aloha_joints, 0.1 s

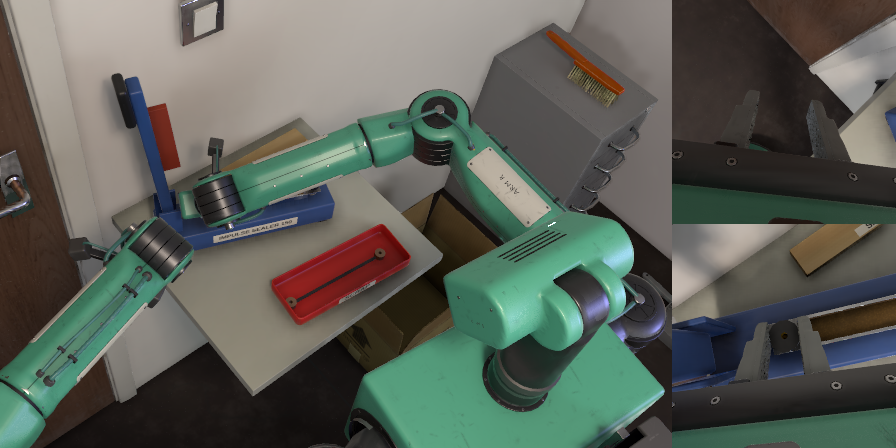R joints 96 -3 -107 78 -118 80 102, 682 102 95, 57 -17 -80, -27 -96 1, 26. L joints 102 64 -97 127 73 -98 -75, 511 344 177, 30 29 -91, 69 -72 -1, 46. Torso joints 565. Base. Camera -94 466 1216, 45 -40 -80, -53 -84 12
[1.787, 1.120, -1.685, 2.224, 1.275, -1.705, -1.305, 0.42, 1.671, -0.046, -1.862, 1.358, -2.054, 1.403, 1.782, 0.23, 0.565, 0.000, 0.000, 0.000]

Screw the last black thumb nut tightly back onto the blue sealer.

[1.787, 1.121, -1.685, 2.224, 1.275, -1.704, -1.306, 0.42, 1.673, -0.039, -1.862, 1.370, -2.058, 1.390, 1.766, 0.32, 0.565, 0.000, 0.000, -0.001]
